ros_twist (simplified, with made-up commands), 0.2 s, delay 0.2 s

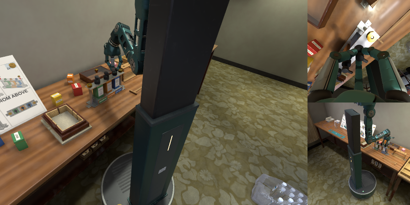R 392 -2 159, -5 -3 -100, -84 -53 6, 15, tips 0 -13 152, 15 9 153, -15 9 153. Base. Camera -463 367 634, 61 -51 -61, -57 -82 12

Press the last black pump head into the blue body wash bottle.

twist: {linear: {x: 0.001, y: 0.002, z: -0.021}, angular: {x: 0.02, y: -0.01, z: 0.02}}
gripper: {position: 0.001}
thumb: {thumb_x: 0.000, thumb_y: 0.000, thumb_z: 0.000}
index: {index_x: 0.000, index_y: 0.000, index_z: 0.000}
middle: {middle_x: 0.000, middle_y: 0.000, middle_z: 0.000}
cmd_vel: {linear: {x: 0.000, y: 0.000}, angular: {z: 0.00}}
